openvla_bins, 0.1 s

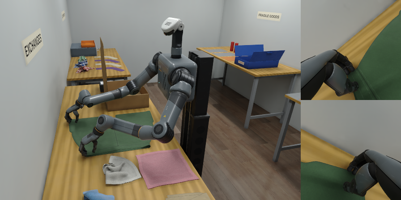R -563 153 1665, -2 92 40, -100 -2 -1, 30, tips 17 24 123, 26 69 124, 6 70 124, -15 71 121. L -359 301 1351, -1 91 41, 96 -10 25, 29, tips 17 -24 123, 26 -69 124, 6 -70 124, -15 -71 121. Base. Camera 860, 1 -91 -41

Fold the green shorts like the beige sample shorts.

128 129 128 128 128 128 85 128 126 129 128 130 129 128 129 128 128 128 128 128 129 128 128 128 128 86 128 128 128 128 128 128 128 128 128 128 128 128 128 128 128
